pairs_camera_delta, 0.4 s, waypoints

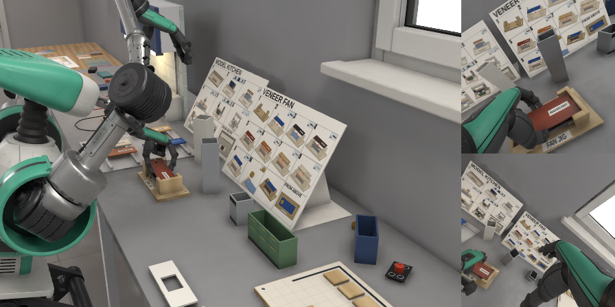R -169 -231 1296, 1 92 38, 90 -18 40, 96, tips 15 -12 123, 21 106 124, 4 106 125, -13 107 122, -28 104 102. L -210 44 1566, 7 97 24, -90 16 -40, 44, tips 14 -17 124, 23 -76 125, 6 -76 125, -11 -43 56, -22 -42 51. Base. Camera 685, -1 -92 -38

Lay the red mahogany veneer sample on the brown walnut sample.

R: position x=+0 y=+0 z=-1 rotation rx=+0.1 ry=+0.0 rz=-0.1 | L: position x=+0 y=+9 z=+4 rotation rx=-0.4 ry=+0.1 rz=-0.3 grip=-15 thumb thumb_x=+3 thumb_y=-28 thumb_z=-7 index index_x=-1 index_y=+14 index_z=-3 middle middle_x=+0 middle_y=+13 middle_z=-4 ring ring_x=+0 ring_y=+0 ring_z=+0 little little_x=+1 little_y=+1 little_z=+1
